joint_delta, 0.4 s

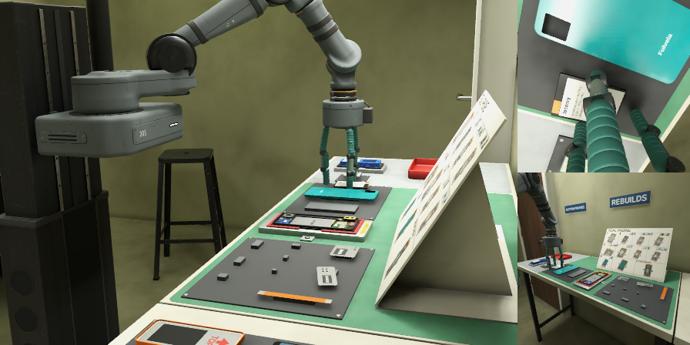R joints -56 22 51 94 -10 41 49, 489 356 21, 0 0 -100, -44 -90 0, 68. Torso joints 807. Base. Camera 781 -1026 358, -34 91 -22, 94 34 -3

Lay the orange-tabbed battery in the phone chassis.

R505498465512492528489498
